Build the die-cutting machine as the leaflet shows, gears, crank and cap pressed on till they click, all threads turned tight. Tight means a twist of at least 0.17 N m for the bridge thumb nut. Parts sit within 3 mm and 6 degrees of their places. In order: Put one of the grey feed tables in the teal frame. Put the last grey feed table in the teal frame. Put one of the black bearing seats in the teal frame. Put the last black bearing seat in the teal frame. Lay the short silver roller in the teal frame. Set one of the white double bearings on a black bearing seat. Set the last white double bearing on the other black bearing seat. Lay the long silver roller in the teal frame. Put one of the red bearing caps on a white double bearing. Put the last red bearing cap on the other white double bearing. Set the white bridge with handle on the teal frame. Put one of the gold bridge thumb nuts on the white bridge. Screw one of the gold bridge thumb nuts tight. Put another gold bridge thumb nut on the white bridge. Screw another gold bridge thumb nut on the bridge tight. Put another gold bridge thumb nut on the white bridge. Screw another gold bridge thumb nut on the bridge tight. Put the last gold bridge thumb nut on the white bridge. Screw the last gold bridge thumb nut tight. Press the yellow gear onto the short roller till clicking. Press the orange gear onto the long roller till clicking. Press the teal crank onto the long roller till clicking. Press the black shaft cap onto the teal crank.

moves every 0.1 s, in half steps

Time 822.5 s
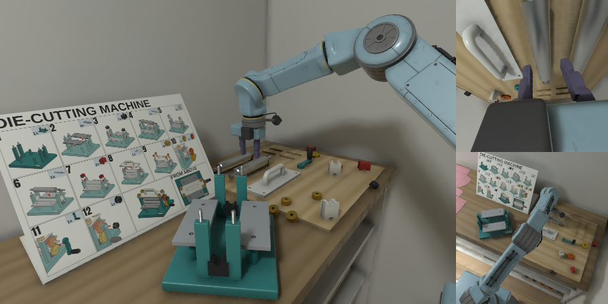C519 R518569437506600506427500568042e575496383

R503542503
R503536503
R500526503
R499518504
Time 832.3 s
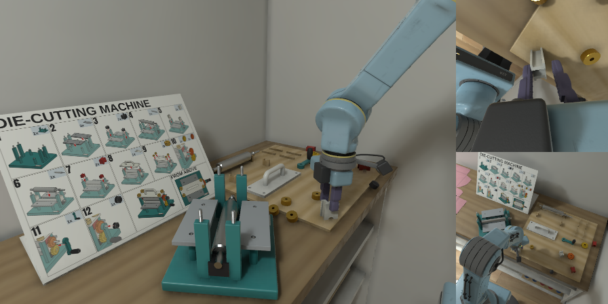C519 R553576374500600500485500599029e596463342

R500500500
hold
hold
hold
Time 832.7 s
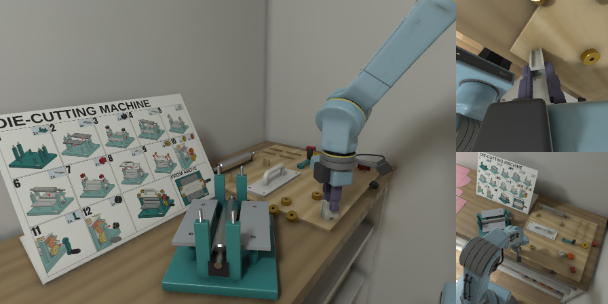C519 R553576374500600500485500599019e596463342

R500500500500500500494
hold
hold
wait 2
R494478497
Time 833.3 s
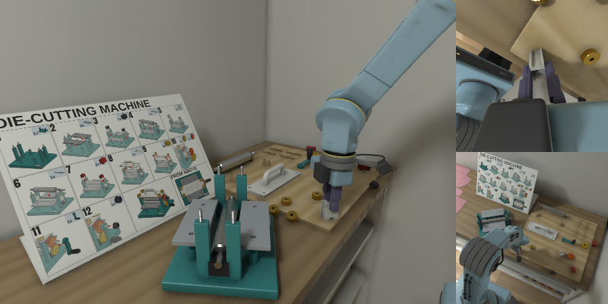C519 R553576374500600500485500599019e596463342

R484456490500502500500
R463442472500506500500
R439438457500508500500
R423438444500510500500
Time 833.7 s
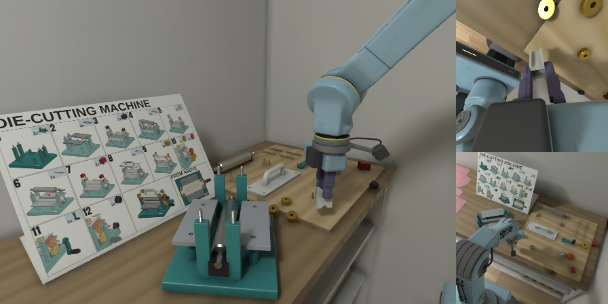C519 R545564368500600501489499599019e596460332

R416440440500510500500
R415442438500510500500
R413444437499512501500
R415446438499512501500
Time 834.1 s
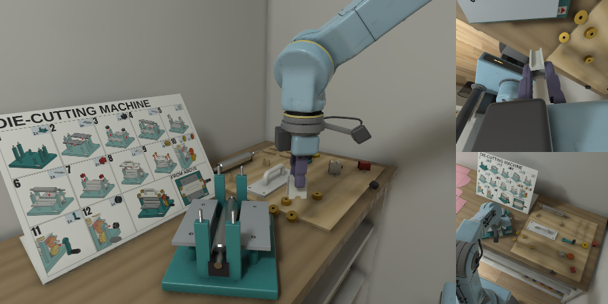C519 R527551354499600501498499600019e592459327

R413446437499510499500
R415446438499510499500e463512523
R415448438500512500500
R418458441500512500500
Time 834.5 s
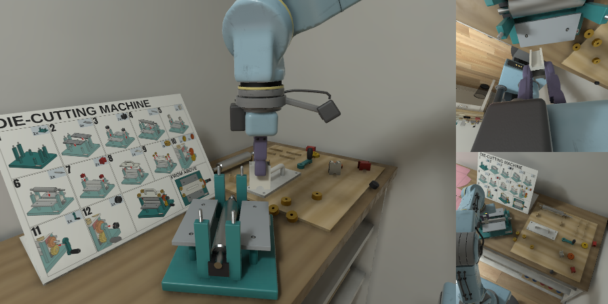C519 R508539340500600501506499600019e584462330

R422476443499510501500
R437504455499506501500
R459530471500504500500
R477544486
